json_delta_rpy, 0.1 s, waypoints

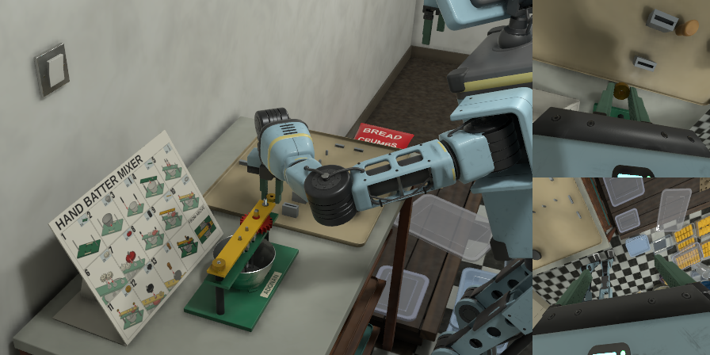R 383 -347 346, 0 0 -100, 0 -100 0, 110. L 552 264 80, 0 -1 -100, -98 -19 0, 25. Base. Camera -191 1535 1067, 43 -73 -53, -86 -52 1

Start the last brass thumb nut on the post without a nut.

{"right": {"position": {"x": -0.6, "y": -0.2, "z": -0.1}, "rotation": {"roll": 0.0, "pitch": 0.1, "yaw": 0.0}}, "left": {"position": {"x": -16.3, "y": 36.1, "z": 54.9}, "rotation": {"roll": 0.0, "pitch": 0.6, "yaw": 45.3}, "grip": 0.14}}
